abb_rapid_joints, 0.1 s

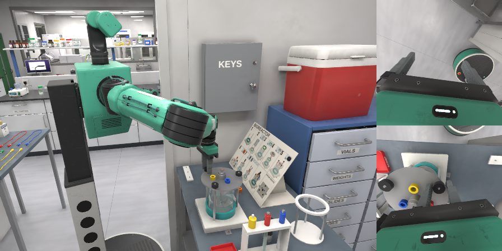R joints 96 80 -120 131 -105 72 -123, 387 -370 206, 1 0 -100, 5 100 0, 35. L joints 7 64 -8 86 64 -88 0, 482 627 130, 0 0 -100, 0 -100 0, 110. Torso joints 826. Base. Camera -71 -1137 736, 41 84 -35, 90 -44 -2
T_ROB_R: MoveAbsJ [96.4,79.7,-119.6,131.2,-105.4,71.6,-123.3], vmax, fine, tool0;
T_ROB_R: g_MoveTo 34.6;
T_ROB_L: MoveAbsJ [6.7,64.1,-7.8,86.2,64.4,-88.0,0.0], vmax, fine, tool0;
T_ROB_L: g_MoveTo 110.0;
Set_torso [825.6];
Set_base [0.0,0.0,0.0];

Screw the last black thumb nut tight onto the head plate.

T_ROB_R: MoveAbsJ [96.3,79.6,-119.6,131.1,-105.5,71.6,-122.9], vmax, fine, tool0;
